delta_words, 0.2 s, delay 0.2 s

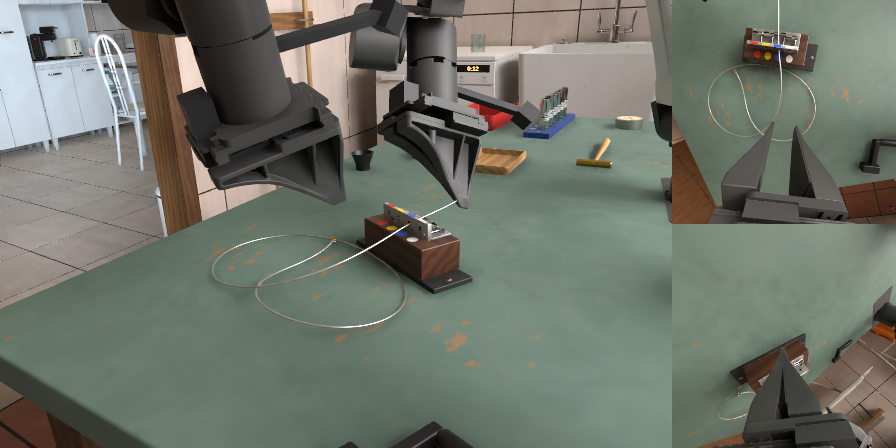R 132 202 579, -8 83 -56, 51 -45 -74, 0. L -13 137 446, 13 95 27, 43 19 -88, 26. Camera 259, -2 36 93, 100 5 0

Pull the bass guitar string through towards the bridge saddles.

R right 25 down 1 away 26 tipaway 12 ccw 9 tipleft 4 L left 46 up 22 near 60 tipnear 7 tipleft 8
